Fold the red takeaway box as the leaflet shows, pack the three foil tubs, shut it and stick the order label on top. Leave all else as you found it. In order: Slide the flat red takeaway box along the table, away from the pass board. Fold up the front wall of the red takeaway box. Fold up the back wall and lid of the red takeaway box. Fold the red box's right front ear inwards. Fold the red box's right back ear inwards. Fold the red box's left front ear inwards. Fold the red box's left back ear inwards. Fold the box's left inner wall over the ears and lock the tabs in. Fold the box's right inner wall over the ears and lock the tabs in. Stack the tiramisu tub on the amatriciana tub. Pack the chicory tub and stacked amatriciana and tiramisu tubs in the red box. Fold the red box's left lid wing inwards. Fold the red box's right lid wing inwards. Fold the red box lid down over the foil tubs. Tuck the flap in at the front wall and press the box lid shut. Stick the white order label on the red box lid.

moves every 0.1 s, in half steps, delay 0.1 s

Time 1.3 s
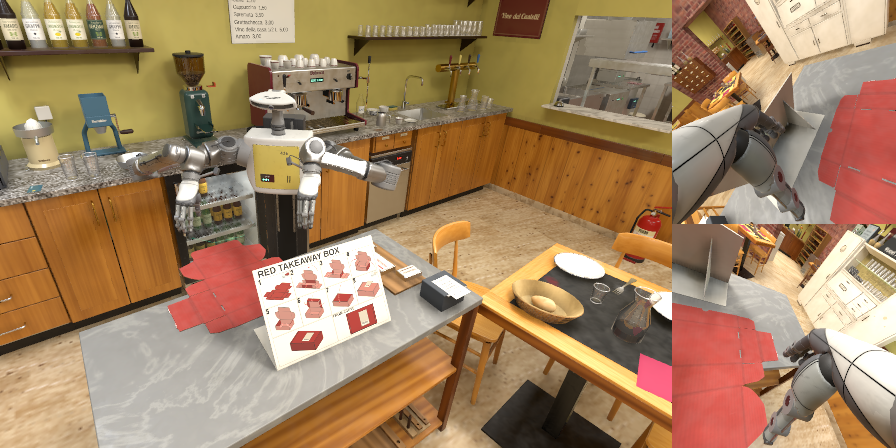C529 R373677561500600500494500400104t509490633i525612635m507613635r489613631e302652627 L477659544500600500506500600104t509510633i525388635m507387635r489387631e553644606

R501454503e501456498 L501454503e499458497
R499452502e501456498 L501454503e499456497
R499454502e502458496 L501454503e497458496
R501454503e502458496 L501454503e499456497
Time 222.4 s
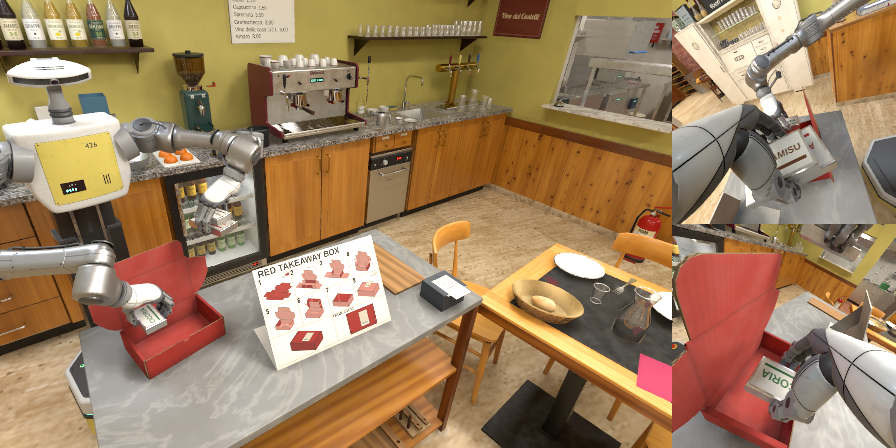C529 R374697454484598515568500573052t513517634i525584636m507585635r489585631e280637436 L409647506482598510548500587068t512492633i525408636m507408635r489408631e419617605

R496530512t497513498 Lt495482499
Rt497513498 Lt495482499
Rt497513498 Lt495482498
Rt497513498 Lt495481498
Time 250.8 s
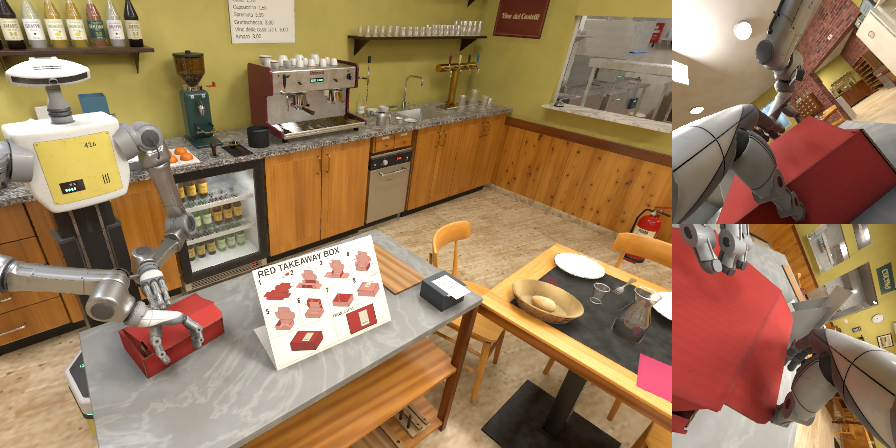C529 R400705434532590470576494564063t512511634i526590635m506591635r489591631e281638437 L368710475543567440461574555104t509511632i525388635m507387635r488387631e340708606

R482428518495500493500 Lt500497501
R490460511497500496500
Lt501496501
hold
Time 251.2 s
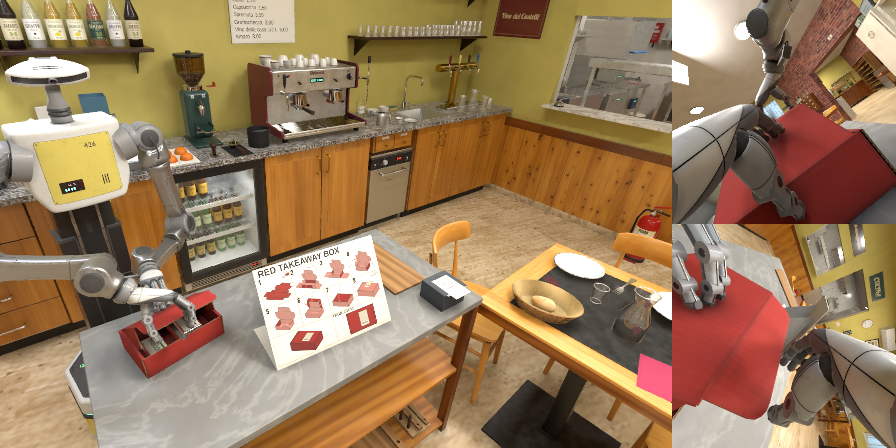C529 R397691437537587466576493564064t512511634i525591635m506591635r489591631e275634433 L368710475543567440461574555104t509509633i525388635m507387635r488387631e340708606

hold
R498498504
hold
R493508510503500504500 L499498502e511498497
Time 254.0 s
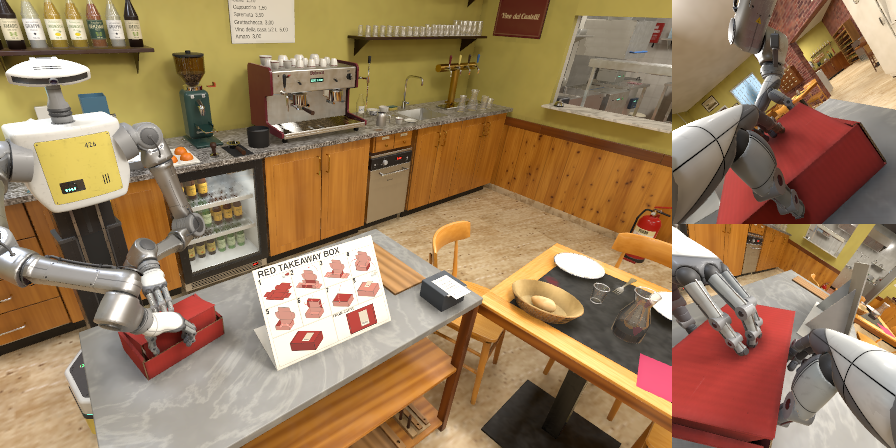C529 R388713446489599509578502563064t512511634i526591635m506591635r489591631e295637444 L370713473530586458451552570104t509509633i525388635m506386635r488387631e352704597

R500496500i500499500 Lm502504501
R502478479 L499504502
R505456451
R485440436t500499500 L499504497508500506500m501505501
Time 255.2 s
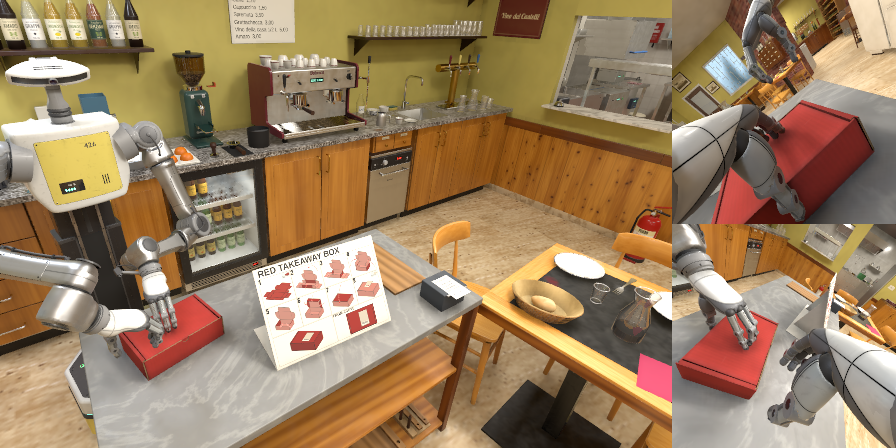C529 R377693425490599509578502563064t512511634i525591635m506591635r489592631e286626435 L371717471516596478445527579104t509510633i525388635m508389635r488387631e360699587

Lm499499501
hold
hold
R485486508498514499500 L499476511504500502500
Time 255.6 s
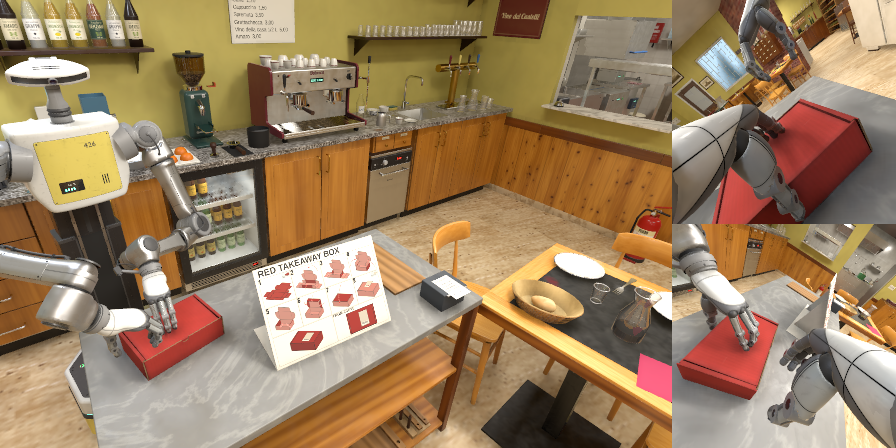C529 R377693426490599509578502563064t512511634i525591635m506591635r489592631e286626436 L371717471514597480444524580104t509510633i525388635m506388635r488387631e362698585

R465474516496530498500 L497446523
R452466520496536498500 L504430531504500502500
R451466522496536498500 L516432539505500503500m500499500
R457468523496536498500e430460475 L531438545506502505500e541478507
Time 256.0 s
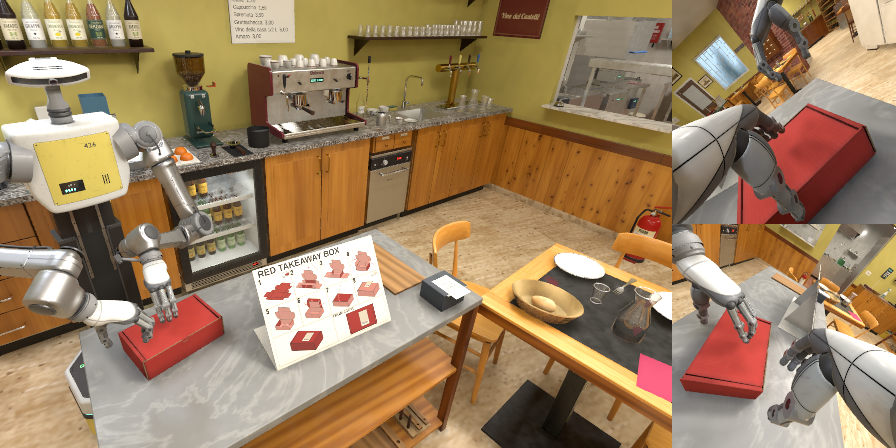C529 R370688428492599508589503546064t512511634i525591635m506591635r489592631e271622429 L372706476512598482444522580104t509510633i525388635m506388636r488387631e364697586

R460470522496536500500 L539444547506502505500e546476512
R460470520496536500500 L543446547507502504500
R460470522496534498500 L543446547507500504500
R458468521498534499500 L541446548507500504500
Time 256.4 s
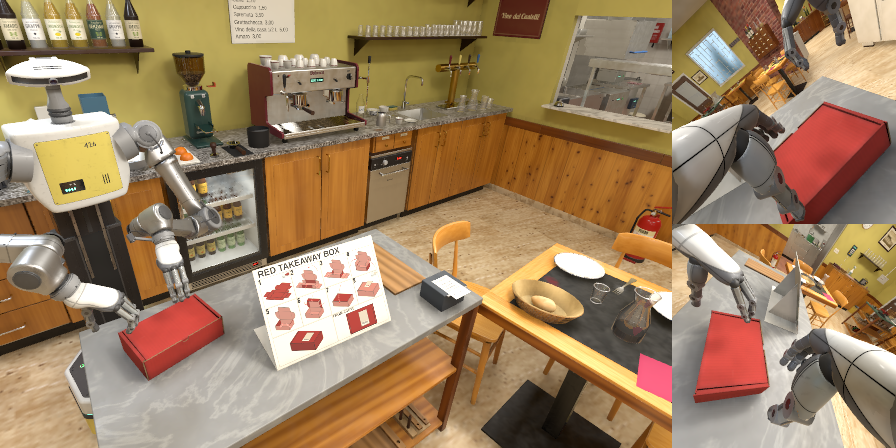C529 R362681432495600506598504521064t512511634i525591635m506591635r489592631e255613424 L380695485509599487445516582104t509510633i525388635m506387636r488387631e372693588

R458468521498536499500 L539446547507502504500
R458470521496536498500 L541444548507502504500
R460472522496536498500 L541446548507502504500
R460470522496536500500 L541448548506502505500
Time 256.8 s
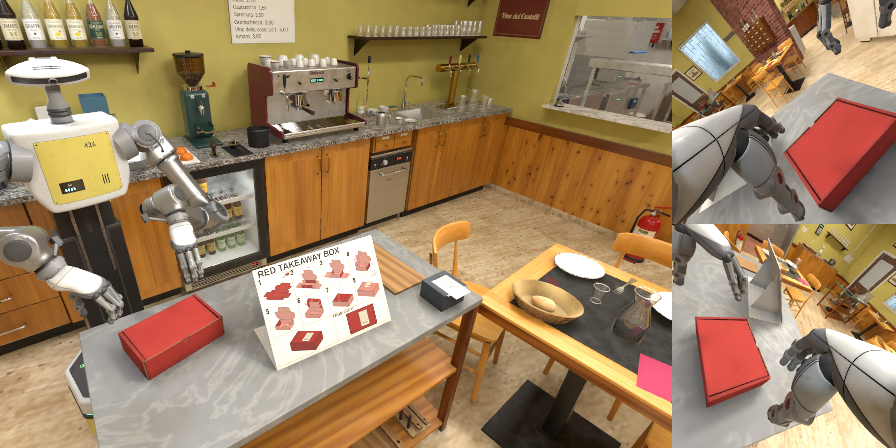C529 R353675436498600504600503494064t512511634i525591635m506591635r489592631e243609423 L389683495506599492445510583104t509510633i525388635m506387636r488387631e380688591

R460468520497536501500 L541446548506500505500
R460468520498536499500 L541444548507500504500
R460470522496536498500 L539446547507502504500e545460514
R460470522496534500500e486488502 L539448547507502504500e559444530
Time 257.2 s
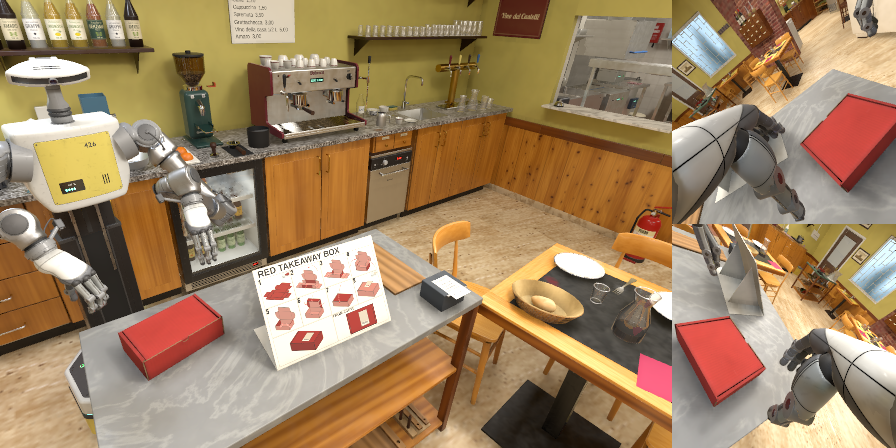C529 R345669440500600502595501468064t512511634i525591635m506591635r489592631e235608423 L397672505502600496446504584104t509510633i525388635m506387636r488387631e387682594

R463470519496532500500e493484501 L538450544507500504500e564432542
R476480512497520501500 L525466531e541452530
Le515482510
hold
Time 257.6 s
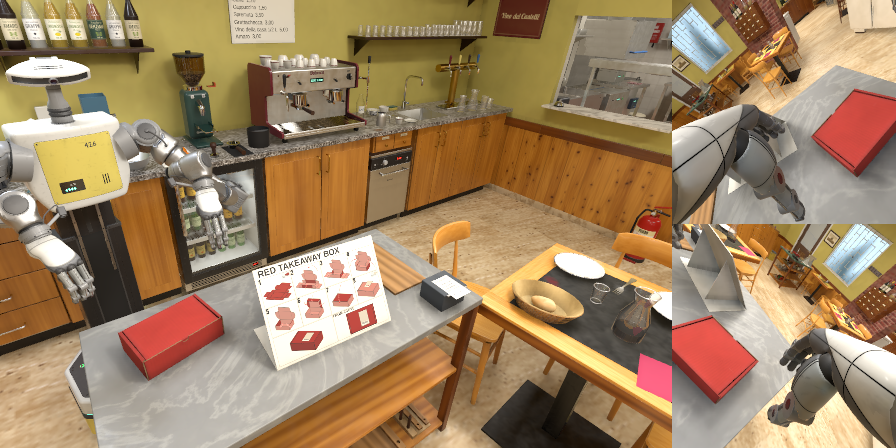C529 R338664444501600500587499451064t512511634i525591635m506591635r489592631e232606424 L404664513500600500446500584104t509510633i525388635m506387636r488387631e398671601

R500500500500500500500
hold
hold
hold
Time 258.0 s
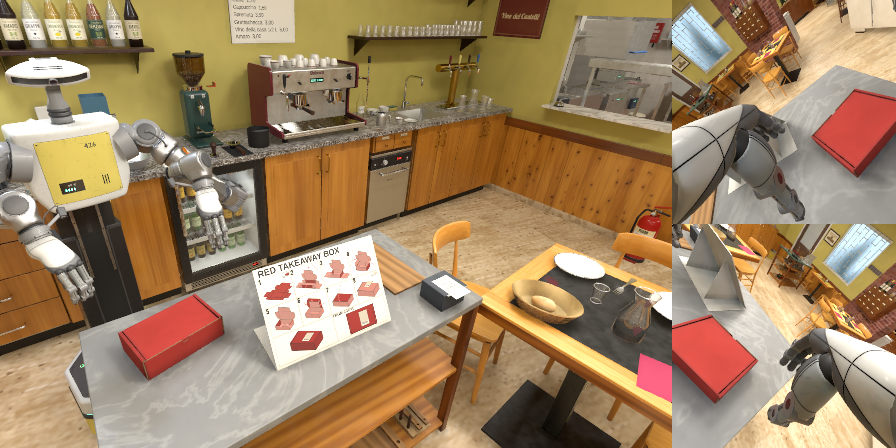C529 R339664443501600500587499450064t512511634i525591635m506591635r489592631e232606424 L404664512500600500446500584104t509510633i525388635m506387636r488387631e399670601

hold
R497500501
L497500501
hold
R498498504
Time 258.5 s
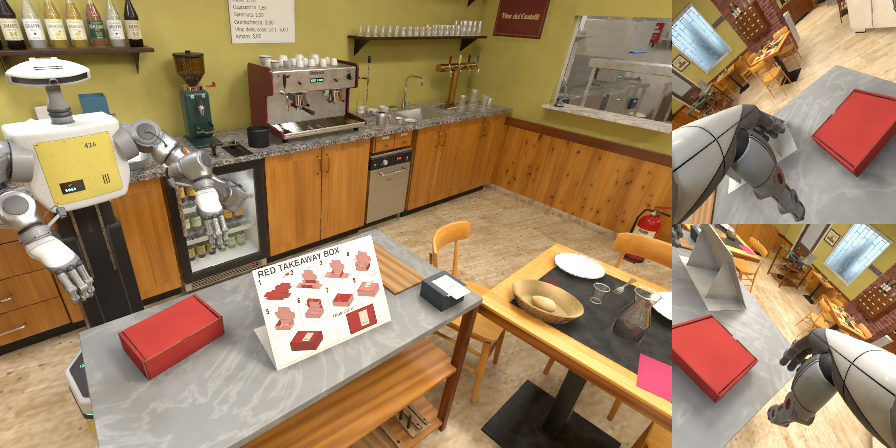C529 R338664443500600500587500451064t512511634i525591635m506591635r489592631e232606424 L404664512500600500446500584104t509510633i525388635m506387636r488387631e399670601

hold
hold
B501502501
B503507504
B506514507
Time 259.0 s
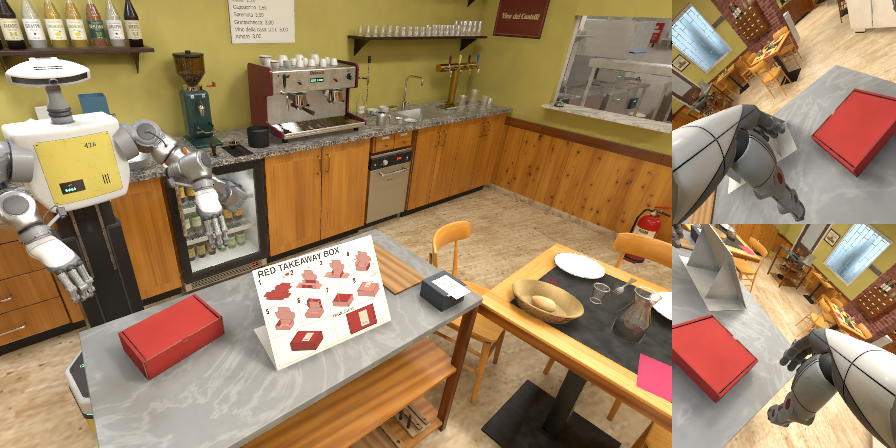C529 R338664443501600500587499451064t512511634i525591635m506591635r489592631e232606424 L404664512500600500446500584104t509510633i525388635m506387636r488387631e399670601

R504498505499500502500 B509523511
B512531516
R505498507 B515538520
B518544523
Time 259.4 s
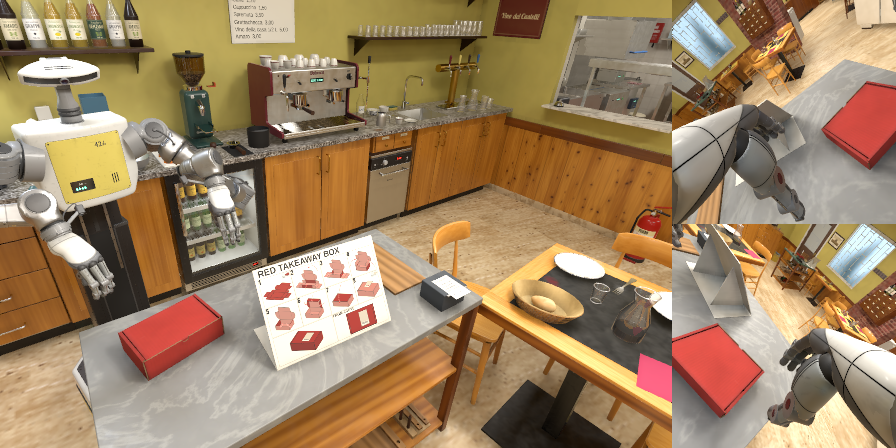C529 R351664450500600500589500453064t512511634i525591635m506591635r489592631e247606427 L414664520501600500443500582104t509510633i525388635m506387636r488387631e407670609

B520549525
L499498502 B522554528
B523559531
B524563533
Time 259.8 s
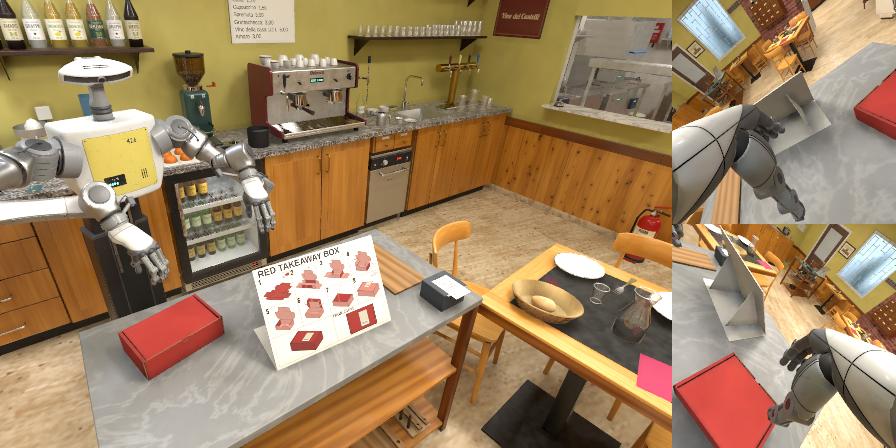C529 R381664466500600500592500460064t512511634i525591635m506591635r489592631e278606435 L438664541500600500437500578104t509510633i525388635m506387636r488387631e424670629

B525565534
B526566534
B526567534
B526566534
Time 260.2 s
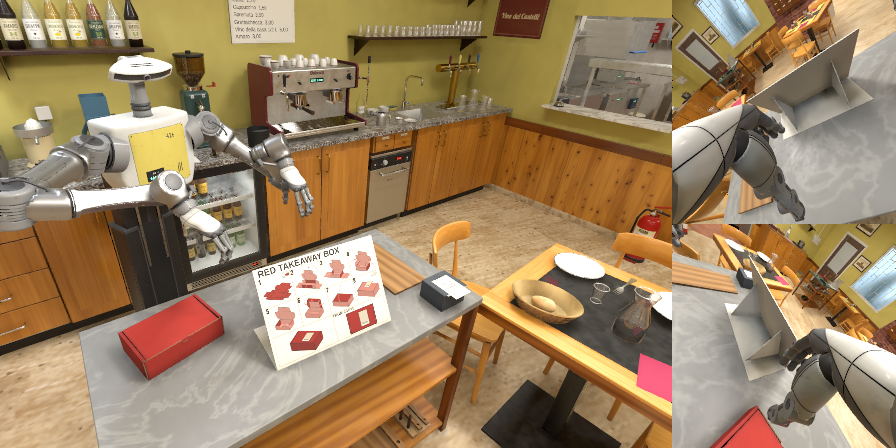C529 R418664491500600500595500470064t512511634i525591635m506591635r489592631e319606450 L468664572500600500430500571104t509510633i525388635m506387636r488387631e445670658

B525564534
B524562533
B523559531
B522555528
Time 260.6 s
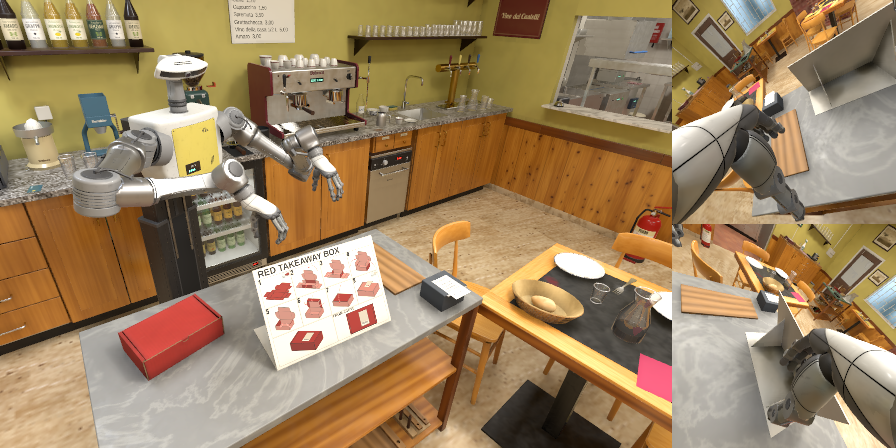C529 R453664520500600500598500479064t512511634i525591635m506591635r489592631e358606469 L495664605500600500423500564104t509510633i525388635m506387636r488387631e463670688

B520549525
B517543523
B515536520
B512530515
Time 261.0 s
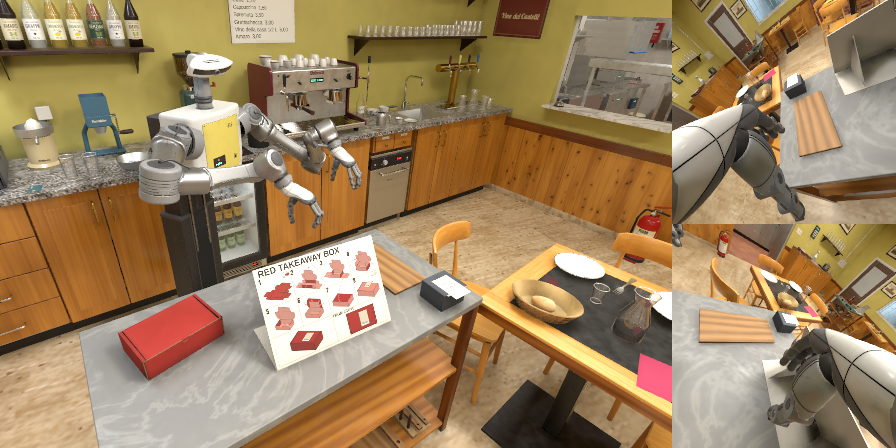C529 R478664545500600499599500487064t512511634i525591635m506591635r489592631e387606486 L513665633500600500418500558104t509510633i525388635m506387636r488387631e475670713

B509523511
B506515508
hold
B503503502
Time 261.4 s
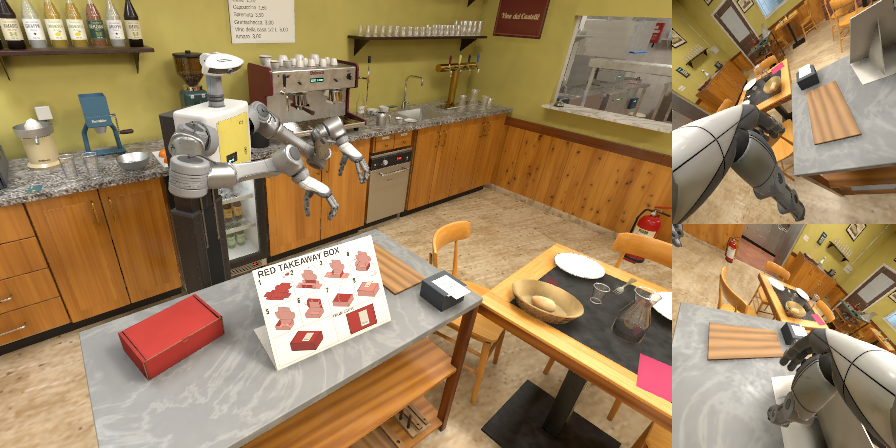C529 R489664558500600499600500491064t512511634i525591635m506591635r489592631e400606496 L521664647500600500416500555104t509510633i525388635m506387636r488387631e480670725

B507505504
B514509508
B521514511
B527518514
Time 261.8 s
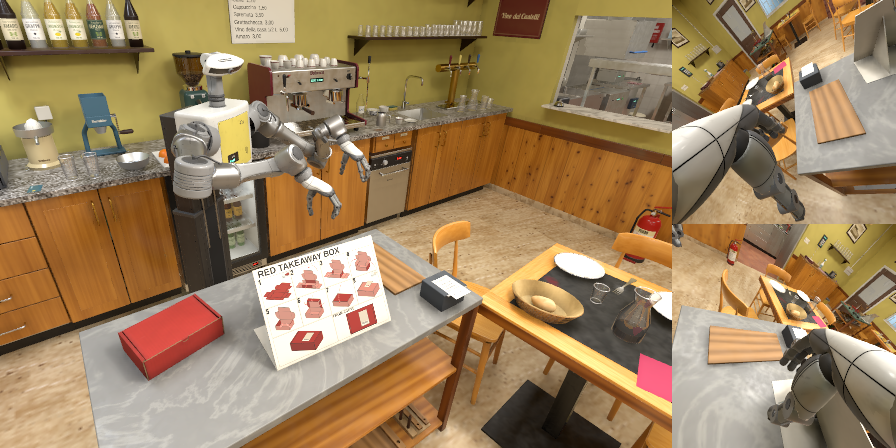C529 R493664559501600500600499492064t512511634i525591635m506591635r489592631e406606497 L523664649501600500416500554104t509510633i525388635m506387636r488387631e482670728

B532522518
B537526521
B542530523
B546532526
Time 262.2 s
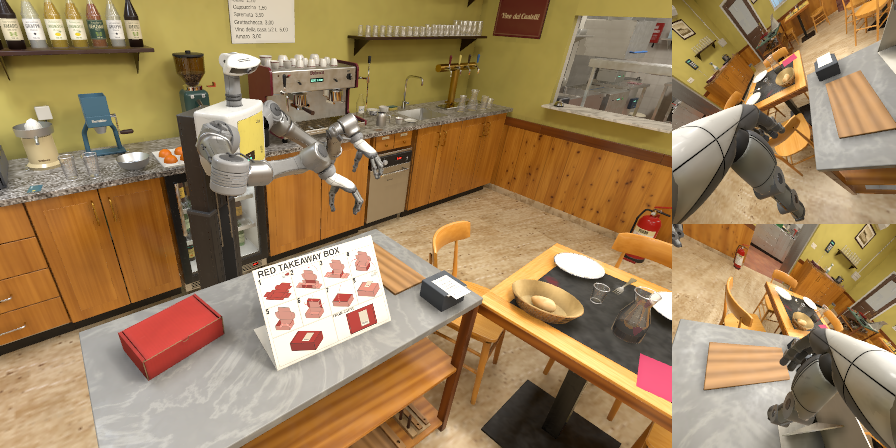C529 R514664571500600500600500497064t512511634i525591635m506591635r489592631e430606504 L540664662500600500413500549104t509510633i525388635m506387636r488387631e494670738

B549534528
B552537529
B554539531
B555539532
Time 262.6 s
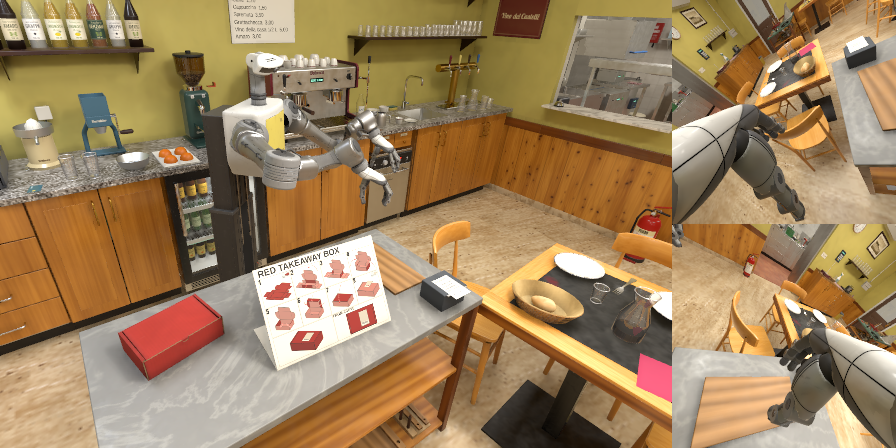C529 R544664590500600500600500505064t512511634i525591635m506591635r489592631e466606516 L562664683500600500409500542104t509510633i525388635m506387636r488387631e510670755

B555539532
B555539531
B554539531
B553538530
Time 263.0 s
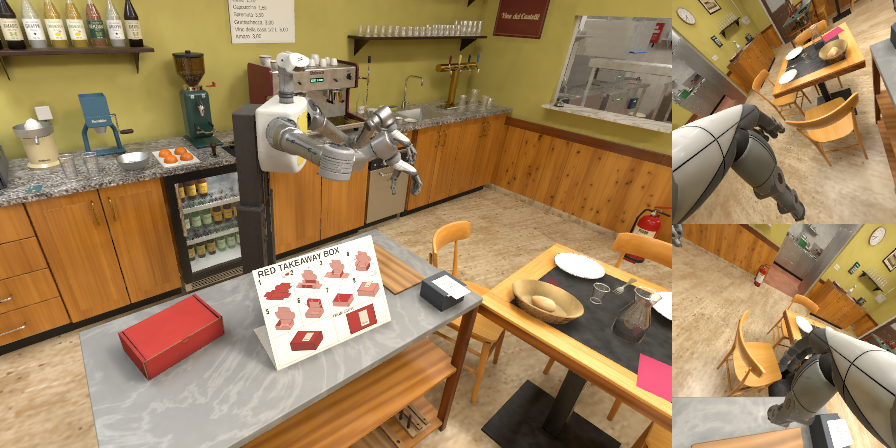C529 R577664615500600500599500515064t512511634i525591635m506591635r489592631e506606535 L586664710500600500406500533104t509510633i525388635m506387636r488387631e528670777

B550536528
B547533527
B543530525
B539527522
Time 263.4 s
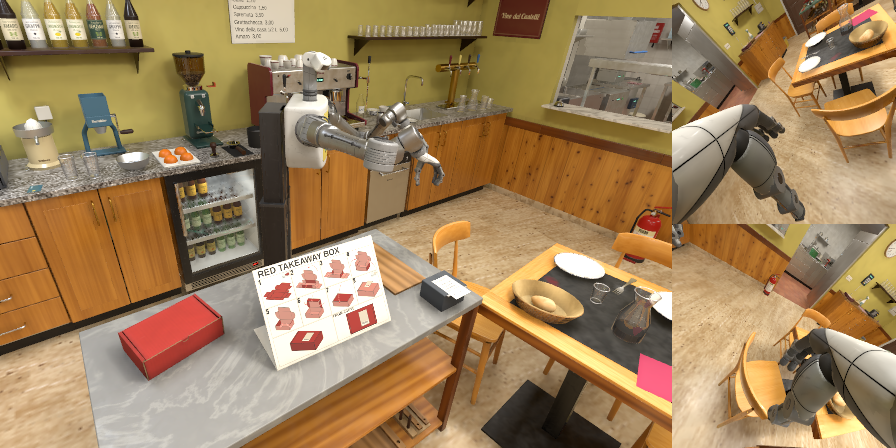C529 R605664642500600500597500523064t512511634i525591635m506591635r489592631e541606555 L606665737500600500403500525104t509510633i525388635m506387636r488387631e541670798

B535524519
B529520516
B523516513
B517512510
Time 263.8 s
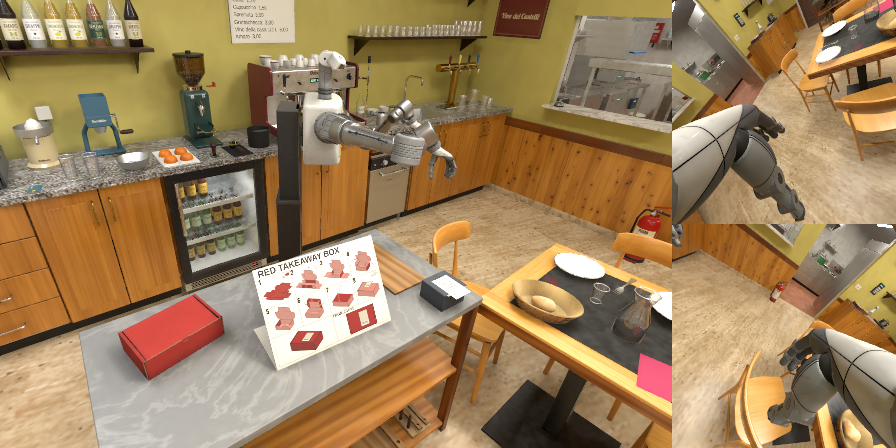C529 R623664661500600500596500529064t512511634i525591635m506591635r489592631e564606570 L618664756500600500402500519104t509510633i525388635m506387636r488387631e550670813

B511507506
hold
hold
hold
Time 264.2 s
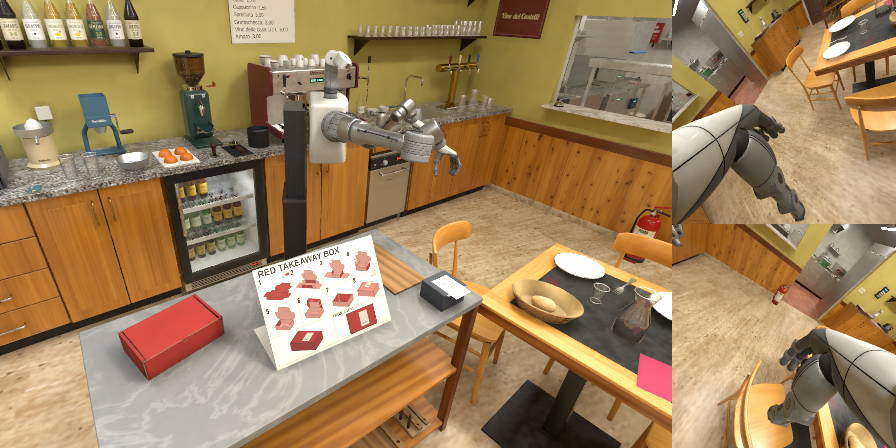C529 R628664668500600499595500531064t512511634i525591635m506591635r489592631e571606575 L622665762500600500401500517104t509510633i525388635m506387636r488387631e553670818

hold
hold
hold
hold
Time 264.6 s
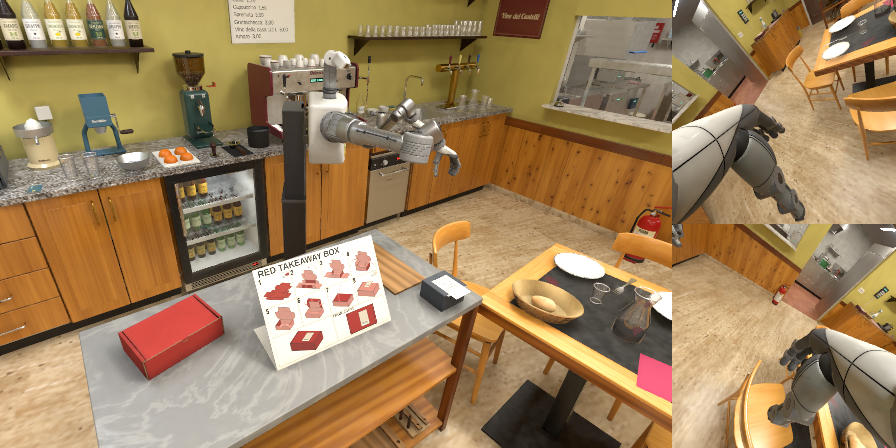C529 R628664667500600500595500531064t512511634i525591635m506591635r489592631e571606575 L621664761500600500401500517104t509510633i525388635m506387636r488387631e553670818

hold
hold
R495504457502510505500t501503500i500497500m500496500r500496500
R493512413503522508500t501507500i500493500m500493500r500493500
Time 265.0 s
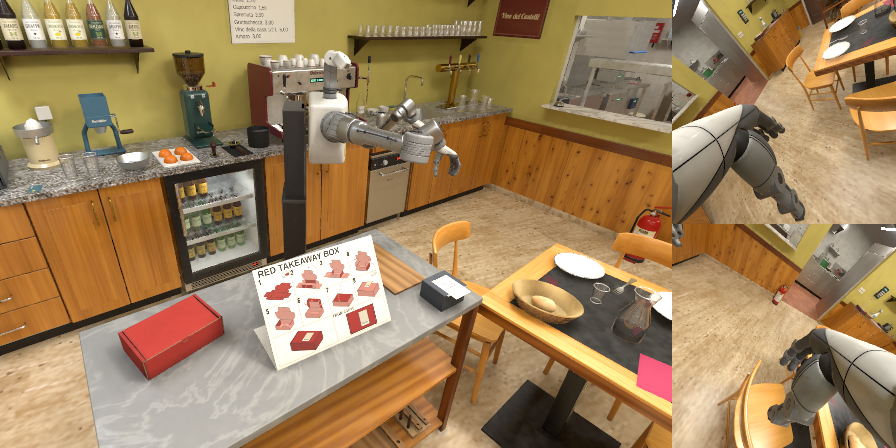C529 R628664667500600500595500531064t512511634i525591635m506591635r489592631e571606575 L621664761500600500401500517104t509510633i525388635m506387636r488387631e553670818

R490516392503526511500t502510500i500490500m500495500r500494500
R490514392503526511500t501504500i500495500m500495500r500495500
R492512393503526511500t501503500i500496500m500495500r500495500
R493514395503526511500m500499500e437474465
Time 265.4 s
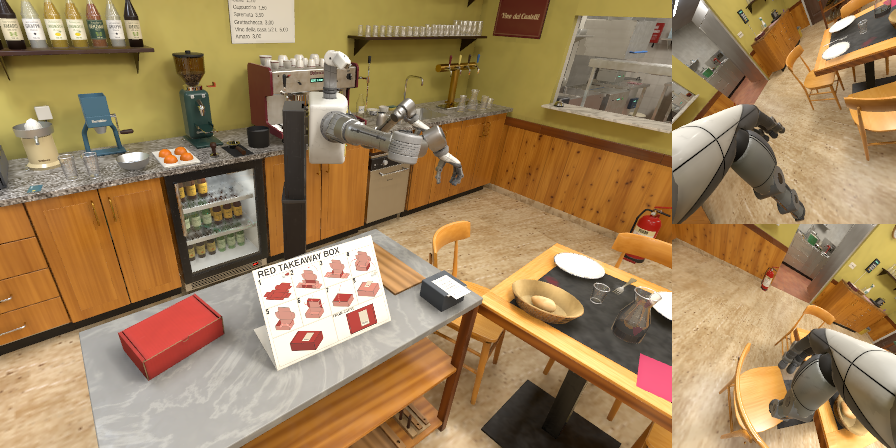C529 R626667646493600503599506514048t513519634i525582635m506585635r489585631e557603565 L621664761500600500401500517104t509510633i525388635m506387636r488387631e553670818

R493514395503526511500t500506499i500496499m500499499e445472476
R493514395503526511500t500501500i500499500m500499500
R490514396503526513500t500502500i500499500m500498500
R491514394501526512500t500505500i500496500m500497500
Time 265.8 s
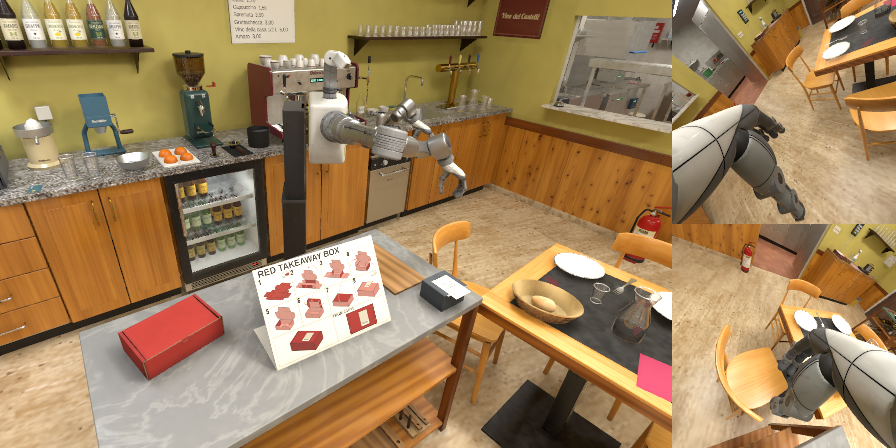C529 R624671624486599509599514495042t514522634i525579635m506582635r489581631e543597559 L621664761500600500401500517104t509510633i525388635m506387636r488387631e553670818

R493512395502526510500t500499500i500501500m500499500
R493514395502526510500t500498500i500501500
R490514396503526511500
R490514396503526511500i500501500
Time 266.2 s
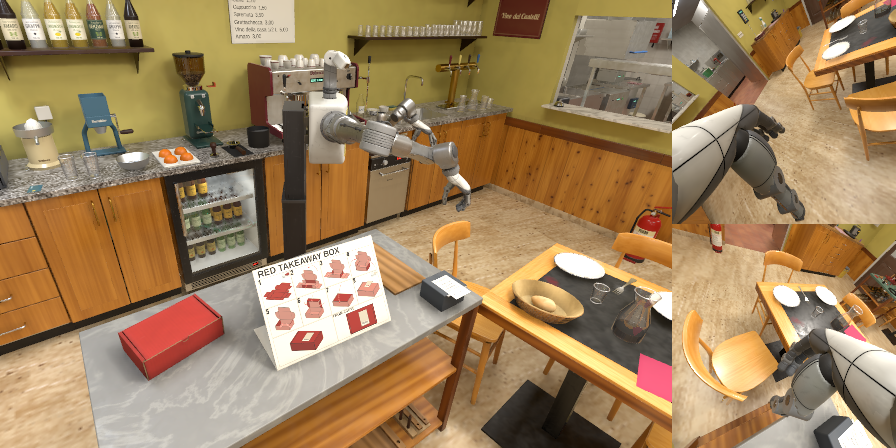C529 R622674601480597514595523477041t514522634i525579635m506580635r489581631e533593556 L621664761500600500401500517104t509510633i525388635m506387636r488387631e553670818

R490512396502526510500
R490512396502526510500
R490514396501526512500
R493514395501526512500
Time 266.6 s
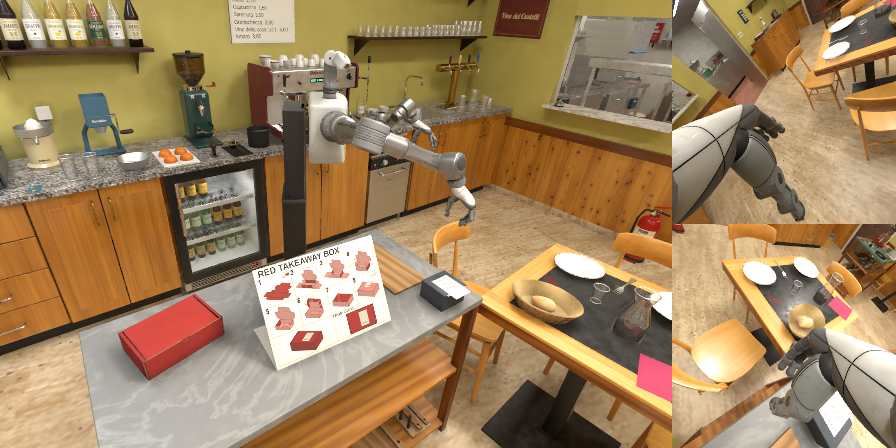C529 R620677579476595522586531460043t514521634i525580635m506580635r489581631e528591555 L621664761500600500401500517104t509510633i525388635m506387636r488387631e553670818

R492512397502526510500
R490512396502526510500
R490514396502526510500e521510504
R492514397502526510500
